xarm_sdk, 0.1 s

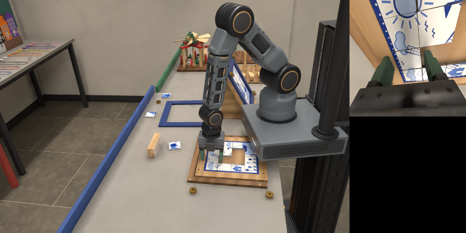R 339 100 30, 0 0 -100, -97 24 0, 62. Base. Camera 459 1056 775, 1 -87 -50, -100 4 -9
arm.set_servo_cartesian([339.4, 100.2, 29.9, -179.8, 0.0, -103.8])
arm.set_gripper_position(561)
base.move(0.0, 0.0, 0.0)

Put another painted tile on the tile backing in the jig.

arm.set_servo_cartesian([342.5, 96.9, 57.8, -179.8, 0.0, -105.3])
